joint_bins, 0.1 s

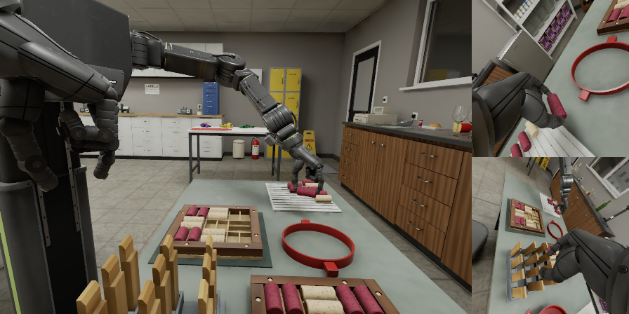R joints 86 79 -93 106 116 -57 -52, 452 -300 243, 0 0 -100, 34 94 0, 15, tips 12 20 104, 13 60 105, 5 36 62, -9 34 55, -18 32 50. L joints 84 36 -119 78 51 -32 65, 627 199 88, 0 0 -100, -99 14 0, 29, tips 12 -10 105, 12 -66 105, 5 -36 55, -8 -34 50, -18 -33 45. Torso joints 785. Base. Camera 652 -443 301, -33 92 -21, 94 34 2

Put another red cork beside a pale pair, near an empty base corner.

128 128 128 128 128 128 128 49 128 128 128 128 128 128 128 128 128 128 128 128 128 128 128 132 124 121 135 130 136 119 44 128 128 128 128 128 128 128 127 126 128 127 127 128 127 127 128 128 128 128
